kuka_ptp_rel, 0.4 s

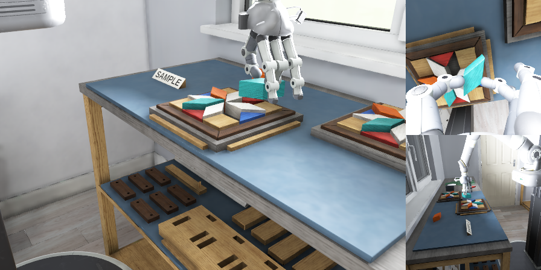R joints -2 51 -42 105 35 50 27, 523 -273 122, 0 -1 -100, -29 -96 0, 32, tips 0 -30 158, 30 96 175, 0 26 160, -30 94 176. Torso joints 859. Base. Camera -117 -844 375, 57 71 -42, 78 -63 0

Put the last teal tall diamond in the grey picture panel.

PTP_REL {A1 -3.98, A2 -1.63, A3 3.04, A4 2.99, A5 0.39, A6 -4.22, A7 -6.53}
GRIP(17.6)
